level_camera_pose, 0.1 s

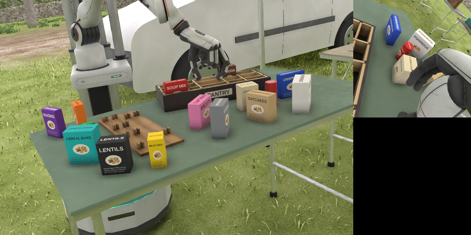R 84 340 1360, 0 100 0, 97 0 -23, 59, tips 21 26 177, 34 107 178, 9 107 178, -14 57 94, -30 55 85. Base. Camera 491, -4 34 94, 99 12 0
R521585590500600500597500477059t500500500i500500500m500500500r500500500l500500500 B500500500

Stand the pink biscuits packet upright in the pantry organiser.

R516586577500600500595500467059i500499500l500500499
